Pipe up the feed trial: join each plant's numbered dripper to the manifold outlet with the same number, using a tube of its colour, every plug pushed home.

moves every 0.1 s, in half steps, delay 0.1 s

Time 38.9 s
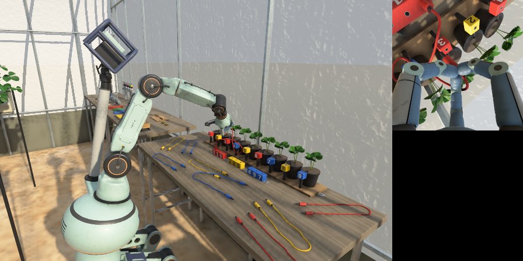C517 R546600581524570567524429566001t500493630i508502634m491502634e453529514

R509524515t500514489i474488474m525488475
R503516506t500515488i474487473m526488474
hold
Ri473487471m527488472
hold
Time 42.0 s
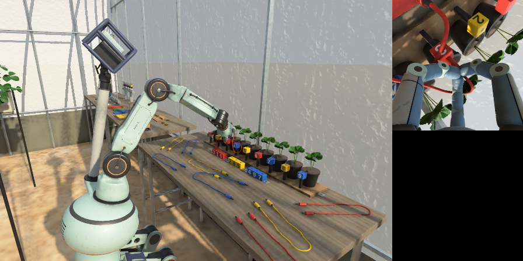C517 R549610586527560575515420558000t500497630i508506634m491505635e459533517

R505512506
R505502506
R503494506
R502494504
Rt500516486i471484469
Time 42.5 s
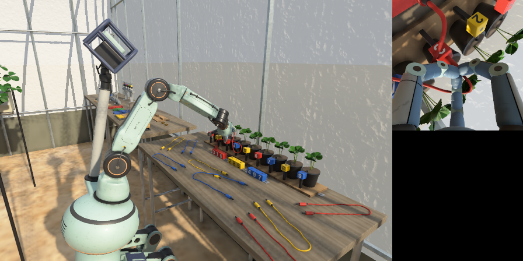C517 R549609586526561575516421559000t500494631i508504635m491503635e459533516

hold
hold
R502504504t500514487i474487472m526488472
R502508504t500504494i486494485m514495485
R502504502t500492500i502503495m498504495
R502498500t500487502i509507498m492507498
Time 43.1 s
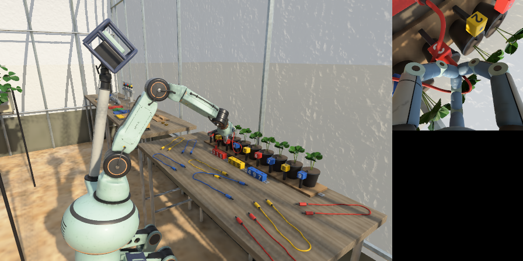C517 R550609586526561575516421559000t500493630i508503634m491502634e459533517

R497482492i510508499m491508499
R492470479496498498500t500490503m491508501
R486468455484490497500t500497501i504502501m493506501
R480474435469484495500i500500501
R478492428455478492500t500501500m500500501
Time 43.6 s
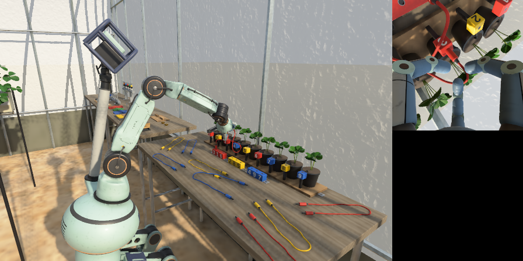C517 R547604579524567570512426566026t500480633i518510632m481512632e456531515

R478510428447476491500m502498500
R480522429445474491500m503497500
R480528433443472491500
R480530435443474491500
R481532437443474491500
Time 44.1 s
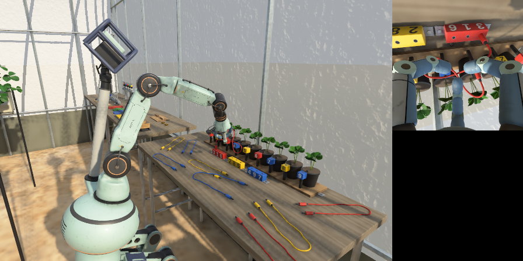C517 R541609559518591536488466593023t500481633i516510633m483510633e450528513

R478534436443472491500
R479534438443472491500
R479534438443474491500
R479536438445474491500
R478540434443472491500
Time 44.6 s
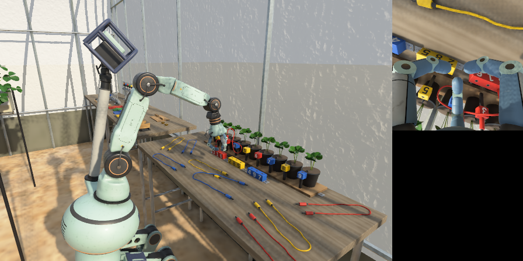C517 R535618541523597491464517592022t500481633i516510633m483509633e447527514

R482542435445474491500
R489546439451478490500
R493548442459480491500
R498540458474486496500
R504530478
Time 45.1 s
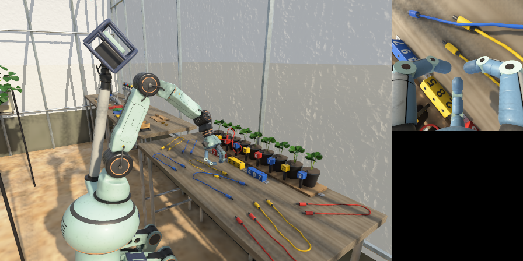C517 R532629523535583457449555566022t500481633i516510633m483509633e447527516

R505516490496500500500
hold
hold
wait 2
R502502498
R504506496
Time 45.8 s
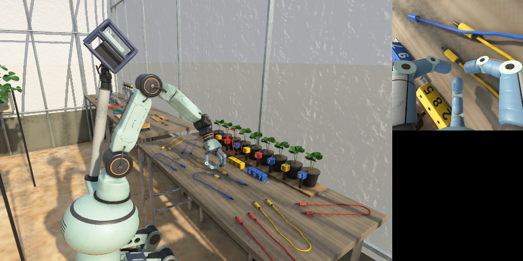C517 R533632521536582455449557564022t500481633i516510633m483509633e450529517

R503506494
R503506494500498498500
R503506494
R503506494
R505506494
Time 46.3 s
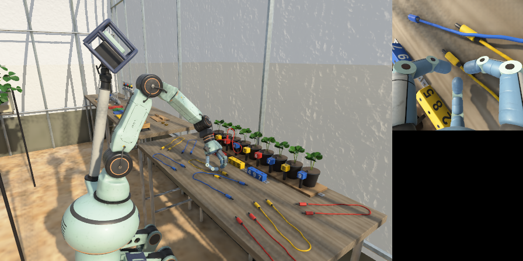C517 R534634520537582455449558564022t500481633i516510633m483509633e450529517

R505506494
R503506494
R503506494
R504506496500498500500
R504506496
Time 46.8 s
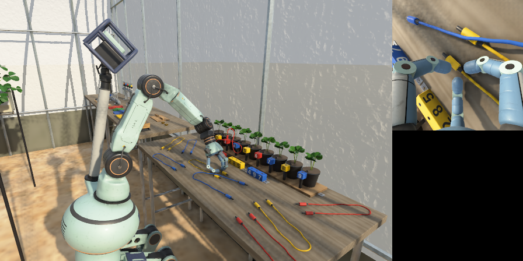C517 R535635518537582455449558564022t500481633i516510633m483509633e452529518

R502506496
R502510498
R500512500
R500500500
Ri500501500
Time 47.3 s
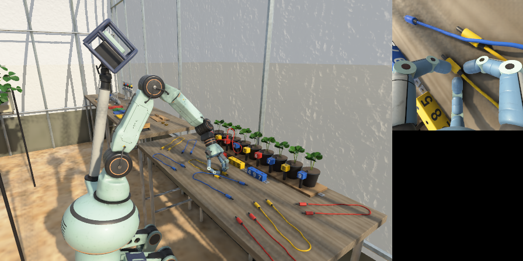C517 R536637517537582456448558563021t500481633i516508633m484508632e453530518

hold
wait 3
Rt500501500i499500500m501500500
R500502500t500505500i496498500m504498500
R500504500500500502500
Rt500505500i496498500m504498500
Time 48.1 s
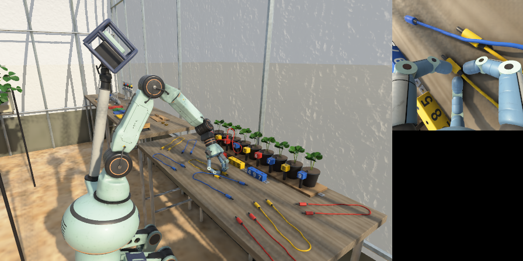C517 R536637517537582456448558563017t500483633i515508633m485508632e452530518

R500504500t500505500i496498500m504498500
Rt500499500i496498500m504498500
Rt500499500i496497500m504498500
Ri496497500m502499500
Ri496497500m500501500
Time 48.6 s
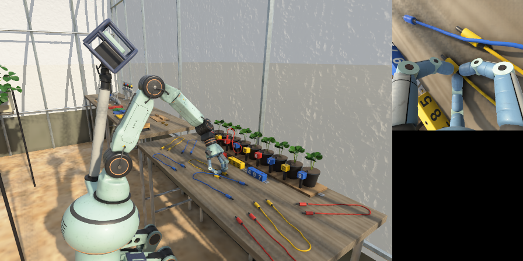C517 R536637517536582456448557563009t500485633i509505633m490505633e453530518

R500494498i499500500m501500500
R502484498t500503498i496498497m504499497
R502476500t500505497i495497495m507497496
R500474500t500505497i494497495m508497495
R500472500t500504498i493497495m508497495
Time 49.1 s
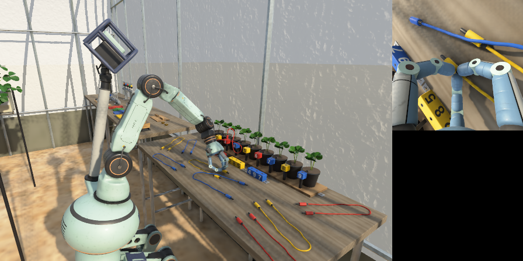C517 R536634517536582456448557563006t500487631i508503633m490505632e451529517

R500474500t500504498i492497494m509496494
R500484500i491496493
hold
Rt500503499m510496494
Ri490497494
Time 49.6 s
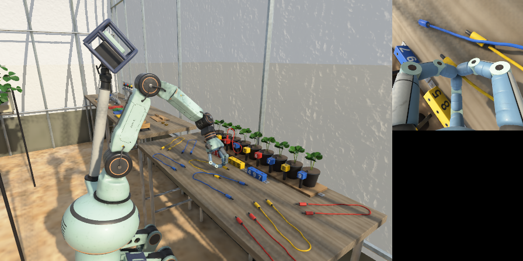C517 R536629517536582456448557563003t500491629i508502633m491503632e449528516

R502498500502502500500t500504499i488496492m512495492
R506488503510508503500t500504498i487495490m513495491
R512478505522514504500t500505498i486495490m514494490
R521472508537520507500t500506497i485494488m515494489
R527472512547526510500i484494488
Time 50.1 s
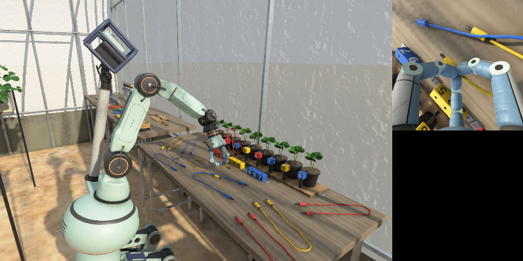C517 R538626518531588464452548574001t500492630i508502633m491503633e448527515

R531474511551530510500t500507496i483493487m516493487
R531476511553532509500i482493486m517493487
R529476512553530509500t500508495i482492485m518492486
R529478514553530509500i481492484m518492485
R529480514553530509500t500509494i480492483m519491484
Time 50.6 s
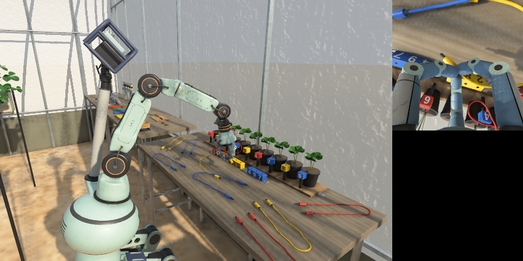C517 R545619522518598503474502597001t500492630i508502634m491502634e452528511

R529480512553530509500t500510493i479491482m520491482
R529482512553530509500i479491481
R529486514555532511500t500511493i478490481m521490481
R527488514553530511500t500511492i478490479m522490480
R527492516553530509500i477490479
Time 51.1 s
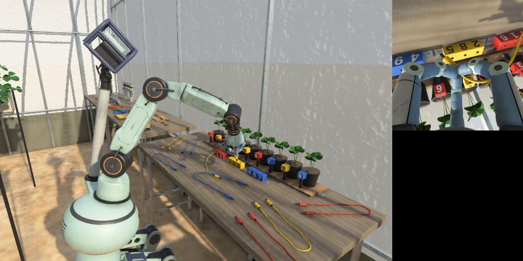C517 R553614527516588545504453588001t500492630i508502634m491502634e460532506

R528500518553530509500t500512491i476489477m523489478
R526510518549528508500
R519520514533518505500t500513490i475489476m524489477
R509524511514508503500t500514490i475488475m525488476
R503518508t500514489i474488474m525488475
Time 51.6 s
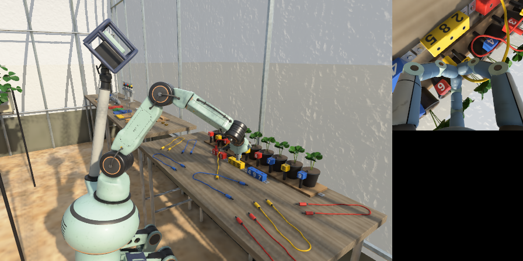C517 R560616532524566571525425561000t500493630i508502634m492502634e468536501

Ri473488473m526488474
Rt500515488i473487472m526487473
Ri472487471m527487472
hold
hold
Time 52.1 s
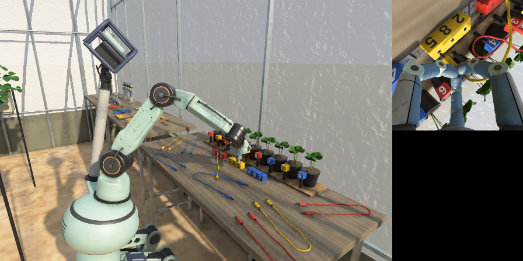C517 R560618533525565572525424560000t500493631i508502634m492502634e469537501

hold
hold
R500504500504500500500
R500510500506500497500
R502510500
R504506504
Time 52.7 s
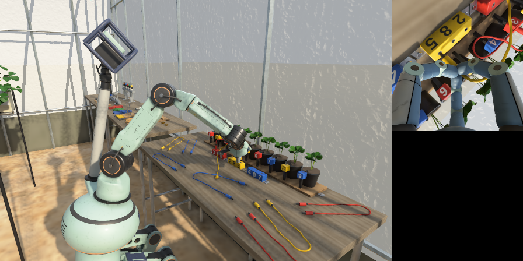C517 R560619533525563573525423558000t500493631i508502635m492502634e469538501

R504506504
R506506503
R506506503
R505506506
R502506502
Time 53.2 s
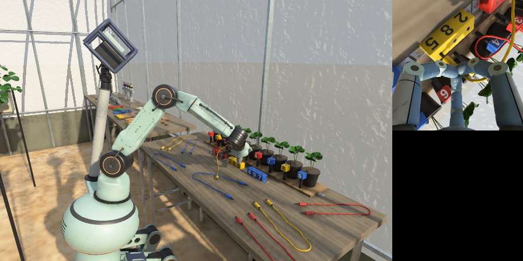C517 R562620534525563573525423558000t500493631i508502635m492502634e471539501

R500506500
R498508498t500516487i472487470m527487471
R498508498
hold
hold
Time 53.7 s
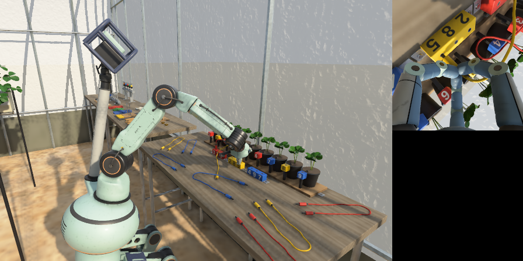C517 R561621534525563573524422558000t500494631i508503635m492503635e471539501

R500512500
R500518500
R500522500
R498522500
R500526500500500502500i471485470m528485470
R500530502
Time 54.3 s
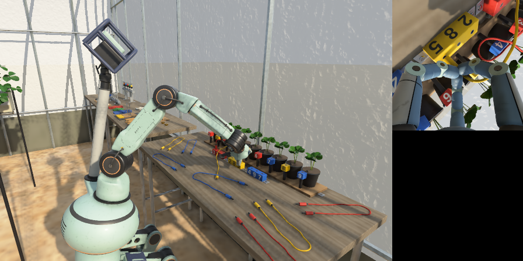C517 R561623533526563573524422558000t500495630i508504635m492504635e472540501

R500528502
R502534502
R502534504
R502530504
R503522506t500513488m528483471
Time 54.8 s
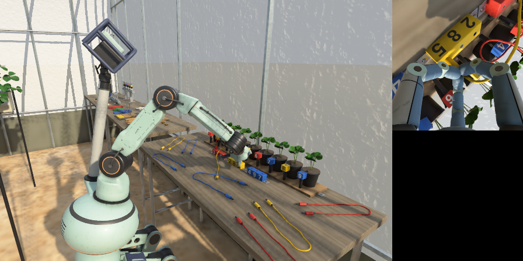C517 R561624533526562574524422557000t500496630i509505635m492506634e473540501

R502512504
R502502504
R502494504
R502494504i471484469m528484470
hold
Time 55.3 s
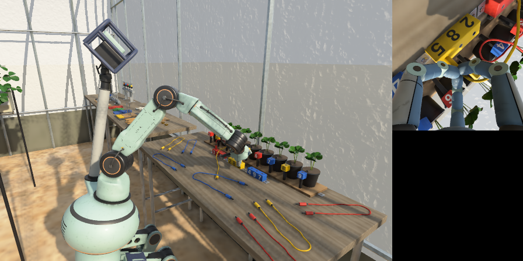C517 R561624533525563573525422558000t500495631i508503635m492504635e472540501

R500496502
hold
R500498502
R500502502t500510491i478490478m521490479
R500506502t500497498i494499491m505499491
R500504502t500488501i507506497m493506497
R500496498t500487503i509508498m491507498
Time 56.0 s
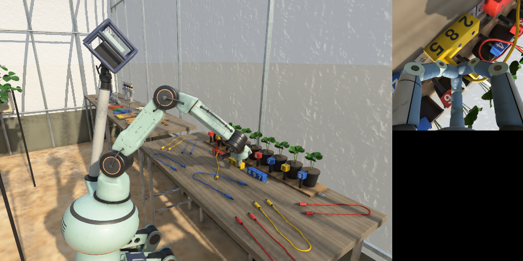C517 R561624534525563574525422558001t500492630i508502634m492503633e472540501

R497482490t500488504i510509500m490508500
R494472480496496498500t500494502i506504501m494504501
R487468465481486494500t500499500i502501500m498501501
R482468453467476487500i499499500
R482480453458470484500m501499500
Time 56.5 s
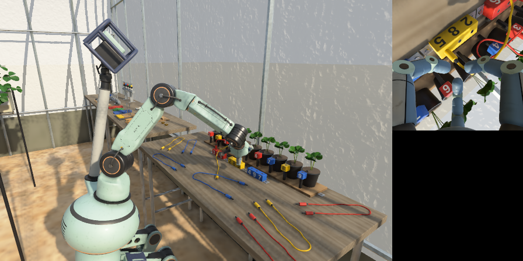C517 R559618528522569569518428567024t500480633i518510632m482510633e469538500

R483492461454466484500t500501500
R485502467452466484500
R485506467452466484500
R485508467452466484500
R483510471452466484500
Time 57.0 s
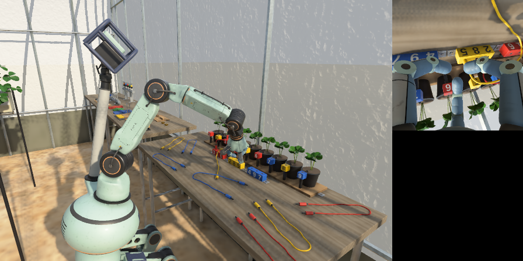C517 R554617516517590540483462591022t500481633i516509632m483509632e463533503

R484512473454468484500
R483512471454466484500
R485514471454466484500
R483516471452466482500
R483516471452468482500
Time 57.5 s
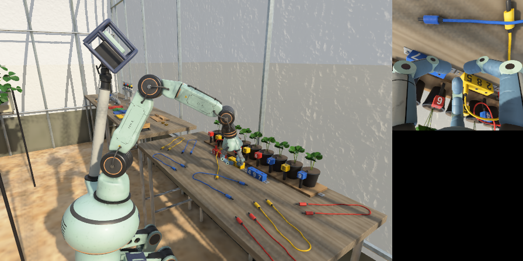C517 R550621507525597506452507587022t500481633i516509632m483509632e455529507

R485518469454468484500
R487520469457468486500
R489522469456468484500
R493524470461472485500
R498526474469478489500
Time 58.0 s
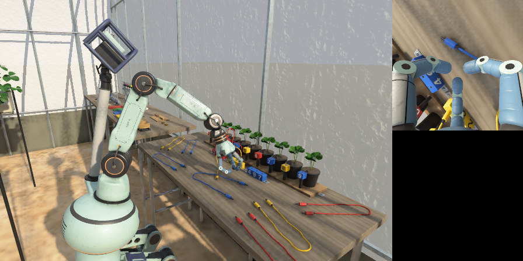C517 R547626498542588476433547558022t500481633i516509632m483509632e447526509

R504528480479486492500
R509524487490494497500
R507516493496498498500
hold
hold
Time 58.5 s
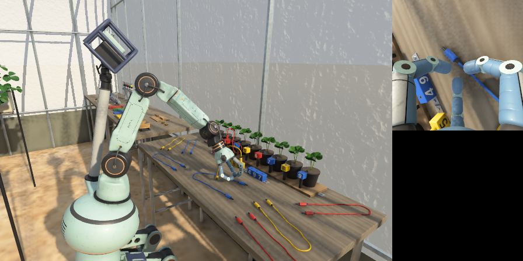C517 R548632494549582469431557544022t500481633i516509632m483509632e450527510

hold
hold
R504502498
R506504495500498500500
R505506494
R505506494
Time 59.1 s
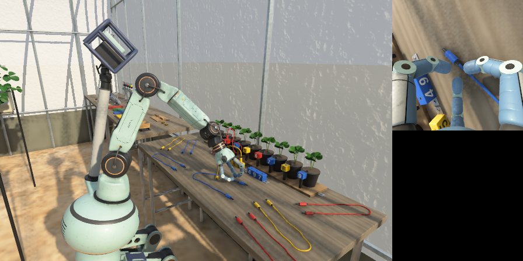C517 R549632494549582470431558544022t500481633i516509632m483509632e451527510

R508506495
R508506495500498500500
R506506495
R506506495
R506506495
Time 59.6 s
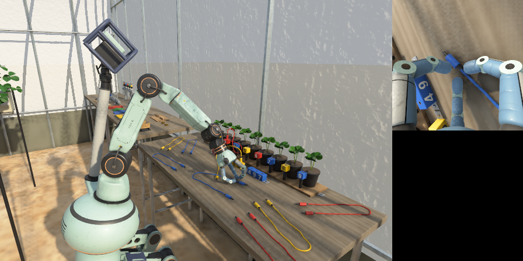C517 R551634492549582470430557543022t500481633i516509632m483509632e453528509

R506506495500498500500
R506504495
R506506495
R504508496
R502510498
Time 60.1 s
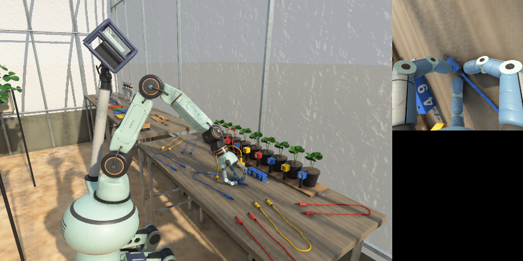C517 R552636491549582471430557543022t500481633i516509632m483509632e455529509

R500510500
R500510502
R500500500
Ri500502501m500502501
hold
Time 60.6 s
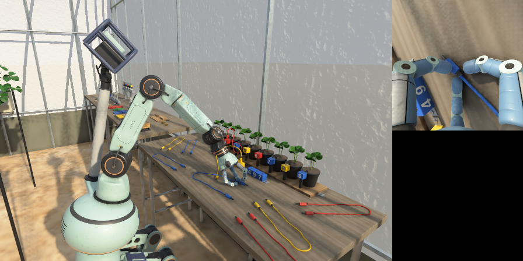C517 R552637491549582471430557543021t500481633i516509632m484509632e456530509

hold
Ri500501500
hold
Rt500505500i495498500m504498500
hold
R502502500498498500500t500505500m504498500
R502504500t500504500i495497500m505498500
Rt500502500i496497500m504498500
Rt500499500i496497500m504498500
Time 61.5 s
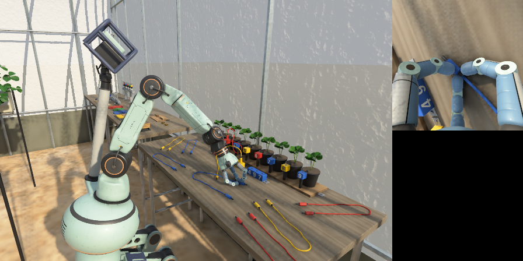C517 R553637491550582470430558541012t500486633i512507633m488507633e456530509

Ri495497500m499500500
Rt500501500i499500499m502499499
Rt500504498i496498497m504499497
R500494500t500505498i496498496m506498497
R500484500
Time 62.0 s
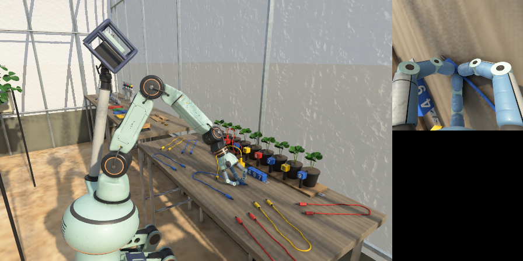C517 R553637491550582470430558541008t500486632i508505633m489506633e456530509

R500476500t500502499m505498497
R500472500t500502499i494497496m506497496
R500472500
R500476500t500502499
R500486500
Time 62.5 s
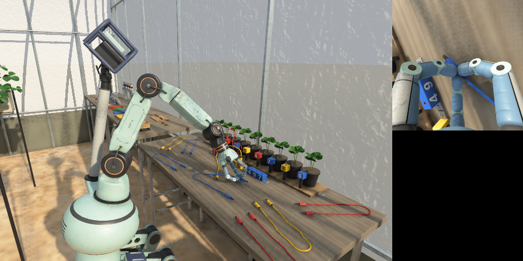C517 R553631491550582470430558541005t500490631i509504633m490505632e452528509

Ri493498495
hold
hold
R504490500506506503500t500503499i492496494m508496495
R510482501512512505500t500506497i488494491m512494491
